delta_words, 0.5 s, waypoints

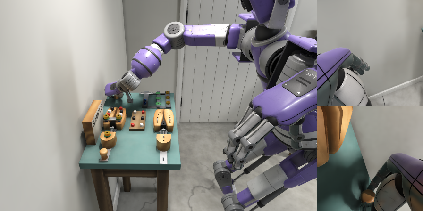R -220 555 994, 3 72 69, -100 0 4, 11, tips 15 28 124, 15 64 125, 6 44 71, -10 40 63. L 172 241 266, 0 100 0, 99 0 17, 96, tips 15 12 123, 21 -106 124, 4 -106 125, -13 -107 122. Base. Camera 573, 0 52 85, 100 0 0

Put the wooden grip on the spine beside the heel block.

R left 1 up 15 away 8 tipnear 19 cw 2 tipleft 4 close 11t500508498i502492498m500500494r500501495 L right 0 B500500500
